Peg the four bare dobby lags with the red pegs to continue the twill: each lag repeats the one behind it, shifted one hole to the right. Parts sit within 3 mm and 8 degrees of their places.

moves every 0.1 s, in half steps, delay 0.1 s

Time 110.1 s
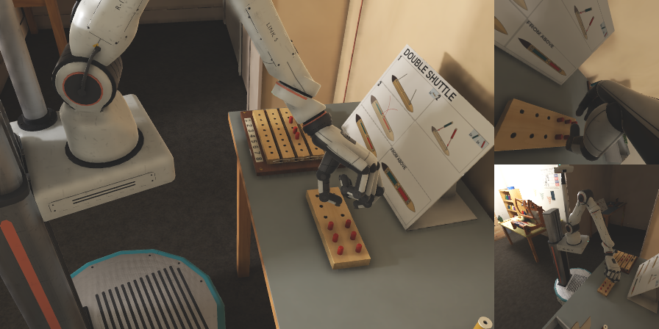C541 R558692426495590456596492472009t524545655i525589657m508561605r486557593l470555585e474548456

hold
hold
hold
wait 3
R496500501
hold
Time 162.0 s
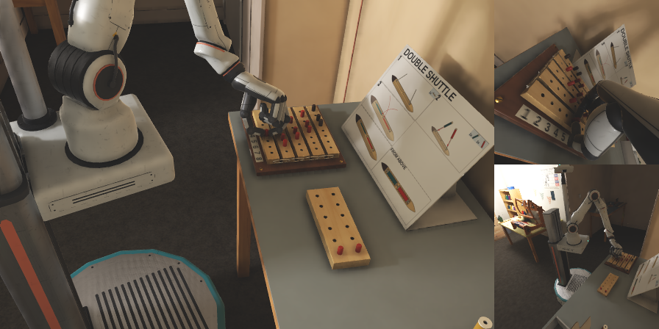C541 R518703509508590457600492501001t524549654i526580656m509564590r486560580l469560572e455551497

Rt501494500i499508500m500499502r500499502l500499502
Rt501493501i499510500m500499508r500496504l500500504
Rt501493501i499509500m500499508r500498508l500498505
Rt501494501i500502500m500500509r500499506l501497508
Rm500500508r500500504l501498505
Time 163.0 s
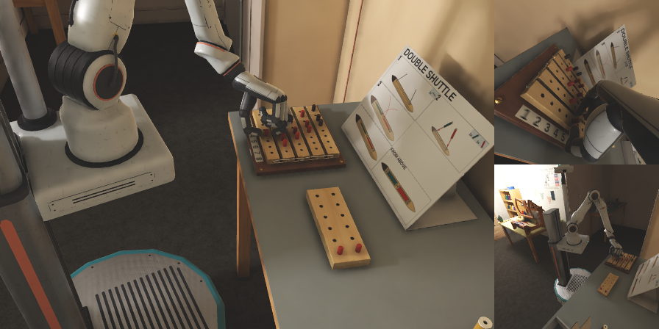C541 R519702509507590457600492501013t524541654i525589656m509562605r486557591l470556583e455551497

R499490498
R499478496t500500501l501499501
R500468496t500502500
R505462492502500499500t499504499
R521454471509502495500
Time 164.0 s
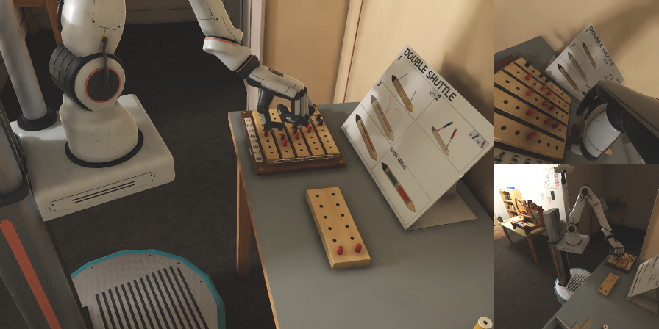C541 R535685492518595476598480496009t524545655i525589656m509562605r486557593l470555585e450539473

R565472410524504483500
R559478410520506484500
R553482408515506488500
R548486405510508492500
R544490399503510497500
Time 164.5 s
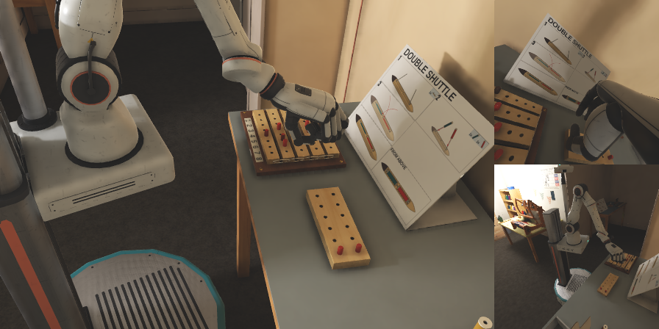C541 R551679468527596491595472488009t524545655i525589656m509562605r486557593l470555585e452538460

R539496396496510501500
R530502397491510505500
R522506398484512510500
R517512396478514515500
R513516397475514518500
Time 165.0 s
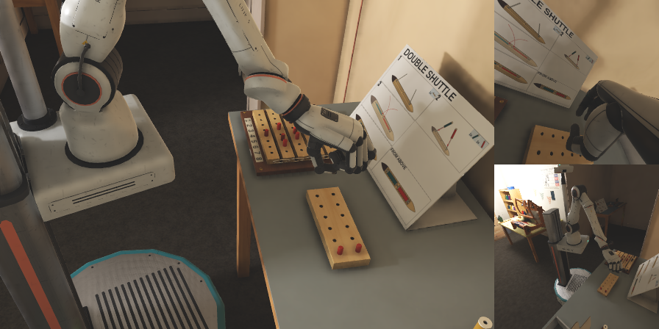C541 R559681439518596480596478481009t524545655i525589656m509562605r486557593l470555585e457539453

R510520400473514520500
R508526401472514521500
R507534408473512520500
R506540417476510517500
R503540444483508511500
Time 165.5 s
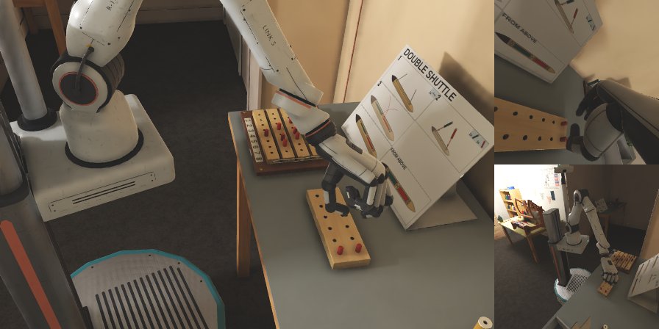C541 R561688412497591458596491473009t524545655i525589656m509562605r486557593l470555585e471546448

R501536474491504505500
R500520494
R498508501
R499498503497500499500
R498498501
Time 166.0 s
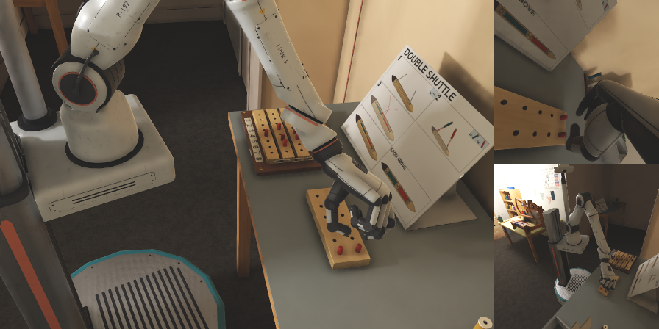C541 R561693408494589455596493472009t524545655i525589656m509562605r486557593l470555585e476550448

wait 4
R498498501
hold
hold
R506512500
R514526497
R513536495
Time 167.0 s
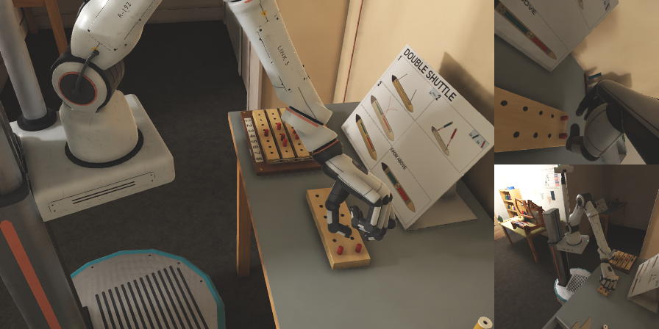C541 R562696408493589455596493472009t524545655i525589656m509562605r486557593l470555585e478552447

R509534497
R506526498
R500518500
R498512501
R498510501
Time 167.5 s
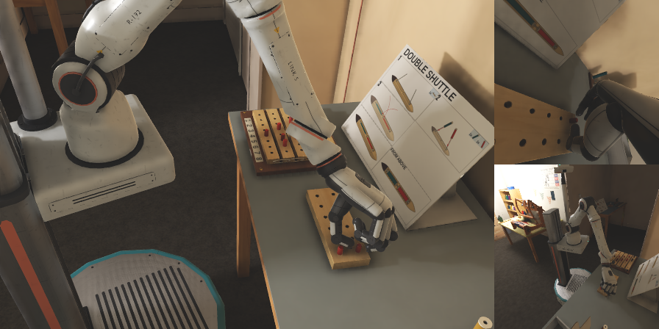C541 R564703407493589455596493471009t524545655i525589656m509562605r486557593l470555585e484557447

hold
R498500501
hold
Rt500504500i500495500
hold
Rt500504500i501495500
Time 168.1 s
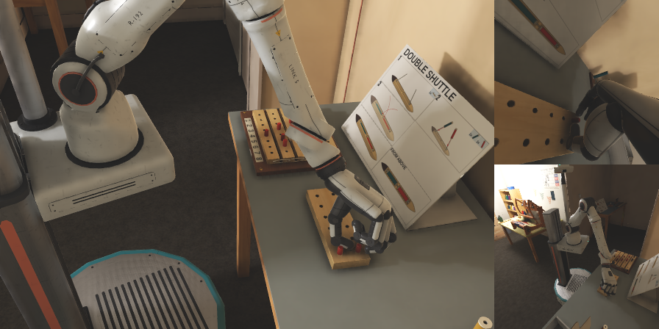C541 R564704407494589455596492472005t524548655i525586657m509562605r486557593l470555585e484558447

Rt500503500i501495500
Rt500503500i501495500
Rt500503500i500495500
Rt500499500i500499500
Rt501503498i501496498m500500499r500500499l500500499
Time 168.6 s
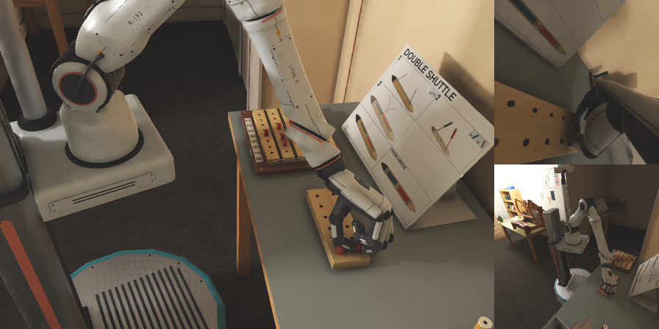C541 R564704407494589455596492472000t524550655i526581657m509562605r486557593l470555585e484558447

Rt501508495i501492495m500499495r500500496l501500496
Rt502512494i502489494
Rt501510495m500500495r500500496l501501496
Rt501511496i502490495m500500495r500500496l501501496
R498494501r500500496
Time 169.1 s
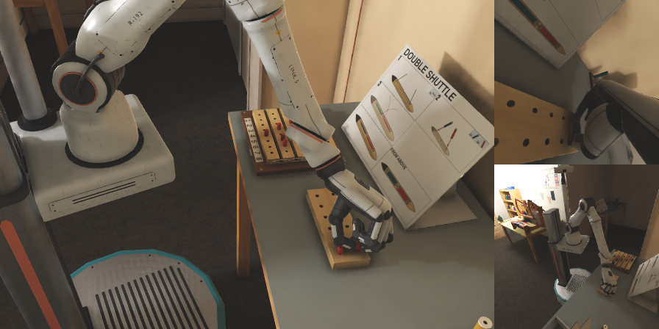C541 R564704407494589455596492472000t524552654i526579656m509562599r486557588l470556579e484558447

R498484501m500500496r499501496l500501497
R498470501m500500496r499501496l500501497
R500458500
R497454499m500500496r500501496l500501497
R497454499
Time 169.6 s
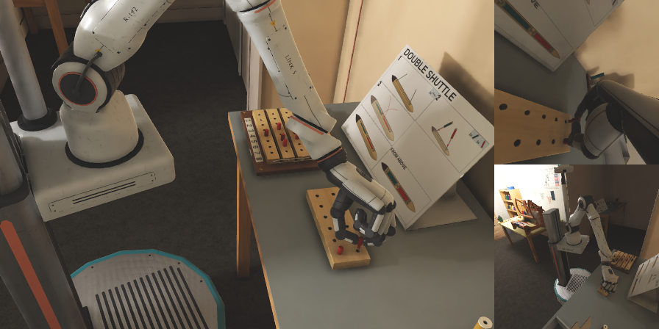C541 R564696407494589455596492472000t524552654i526579656m510562593r486558582l470558575e479553447

R498466501m500501497r500502498l500501498
R500482500
Rm500502498r499502499l500501499
hold
hold
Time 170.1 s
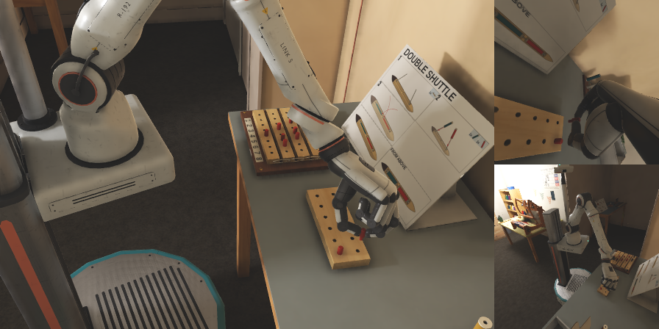C541 R564692407494589455596492472000t524552654i526579656m509564589r486560580l469559573e476551447

R494490519506498493500
R490482542512498487500
R485474563517498481500
R481472577520498478500
R478470591521496475500
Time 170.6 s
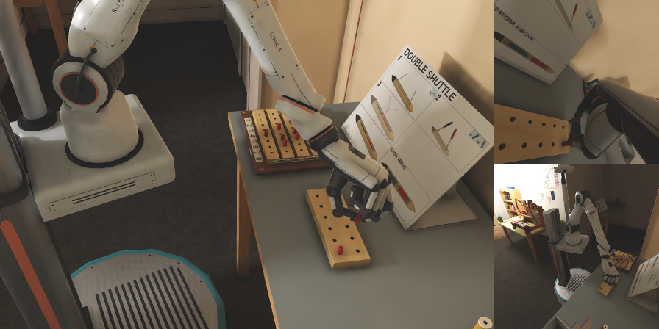C541 R562687423509594467594481472000t524552654i526579656m509564589r485560580l469559572e469545451

R475472594521496475500
R471474600521498477500
R468478599520498480500
R465482600518498485500
R461484602515500488500
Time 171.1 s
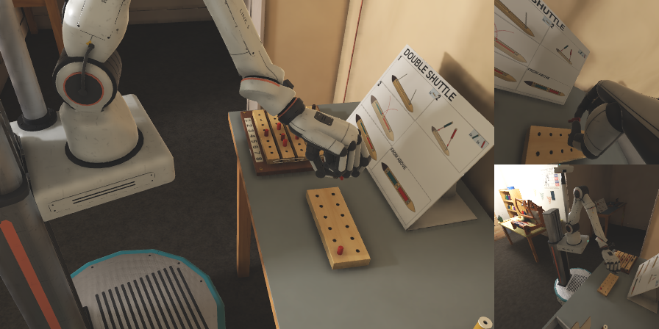C541 R555681448527595482590469470000t524552654i526579656m509564589r485560580l469559572e457540458

R457488599510500492500
R452494596504502499500
R445502595498504507500
R440510590493504515500
R438516580485506523500
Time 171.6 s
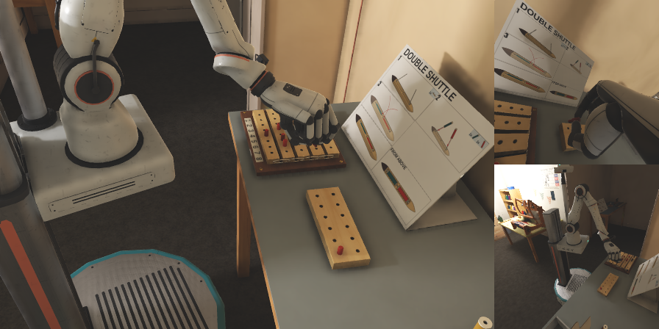C541 R541680474526595483589469467000t524552654i526579656m509564589r485560580l469559572e450538468

R434522575479508531500
R433530572478508534500
R435534567480508533500
R435540562480508533500
R442546557481506530500
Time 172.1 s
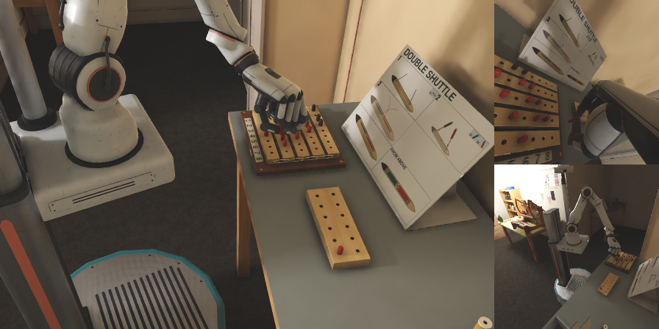C541 R522688492500593463592485464000t524552654i526579656m509564589r485560580l469559572e452544485

R461546538489504521500
R480542516496502512500
R492524503500502506500
R497508499
R499498498501500502500
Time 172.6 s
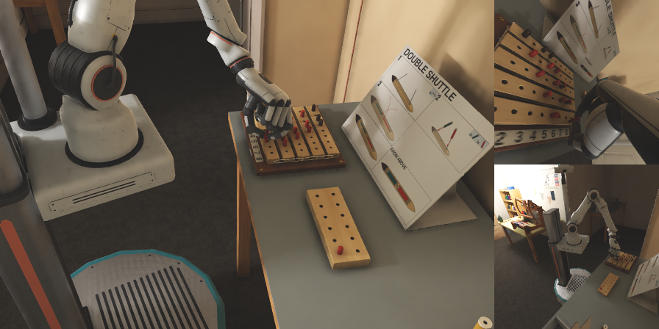C541 R516696497491590457592491462000t524552654i526579656m509564589r485560580l469559572e456550494

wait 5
R499500498
hold
hold
hold
R510504503
R517510506
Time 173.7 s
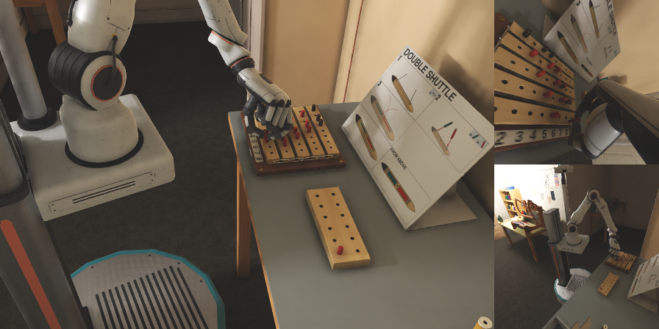C541 R517696497490590457592492462000t524552654i526579656m510564589r485560580l469559572e457550494

R513510500
R505508490
R502506489
R502506489
R500506494
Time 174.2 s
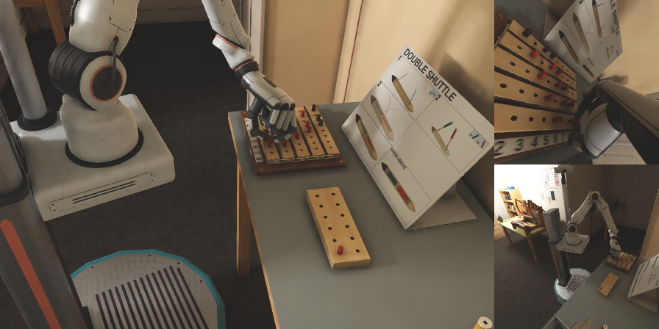C541 R519699497490590457592492462000t524552654i526579656m510564589r485560580l469559572e460552495

R499506496
hold
hold
hold
R499508498
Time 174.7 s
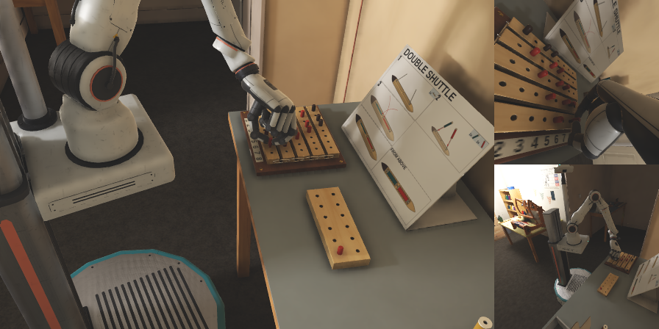C541 R519700496490590457592492462000t524552654i526579656m509564589r485560580l469559572e460553495

R499518498
R499514498
R499504498
hold
Rt503510495r500501499
